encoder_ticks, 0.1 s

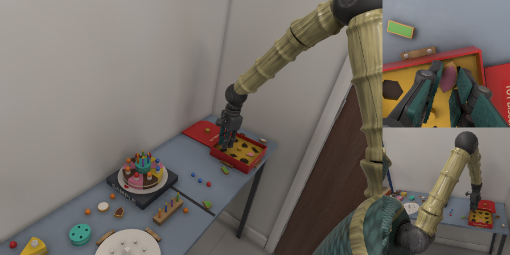R joints 149 17 -13 112 -12 -35 105, 651 -437 80, 0 1 -100, 91 -42 -1, 21. Torso joints 509. Base. Camera 225 387 714, 51 -67 -53, -75 -65 10
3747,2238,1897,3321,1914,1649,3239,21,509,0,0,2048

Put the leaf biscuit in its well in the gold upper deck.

3733,2247,1891,3304,1911,1653,3246,0,509,0,0,2048
